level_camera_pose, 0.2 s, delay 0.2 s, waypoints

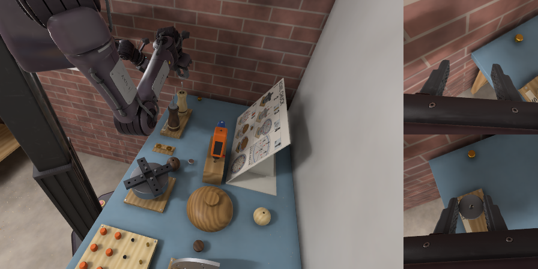R -51 446 880, 24 87 44, 87 0 -48, 34. L -187 523 1037, 57 67 47, 64 0 -77, 59. Base. Camera 680, 5 67 74, 100 -8 0
R487612470524587544587500452034 L453631509557567547564500423059 B500500500

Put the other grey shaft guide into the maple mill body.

R487614470524587544588500452029 B500500501
